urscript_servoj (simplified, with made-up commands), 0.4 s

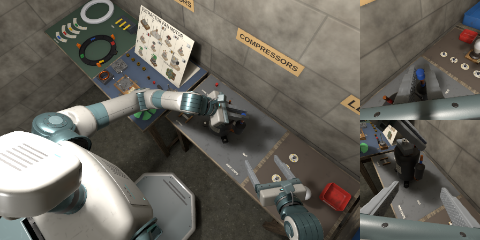R joints 79 84 -91 134 -94 29 -7, 507 -265 286, 47 64 -61, 80 -59 0, 96. L joints 45 12 -51 120 -155 84 31, 619 -99 274, 61 -52 -59, -64 -76 1, 19. Torso joints 781. Base. Camera 236 -220 1068, 22 34 -91, 70 -70 -10
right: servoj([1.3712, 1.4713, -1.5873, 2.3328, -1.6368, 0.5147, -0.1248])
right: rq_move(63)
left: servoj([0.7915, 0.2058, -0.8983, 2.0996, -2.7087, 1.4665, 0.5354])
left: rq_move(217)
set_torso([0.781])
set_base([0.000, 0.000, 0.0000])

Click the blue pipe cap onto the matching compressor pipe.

left: servoj([0.7553, 0.2098, -0.9205, 2.0601, -2.7491, 1.3987, 0.5183])
left: rq_move(254)
set_base([0.000, 0.000, 0.0003])
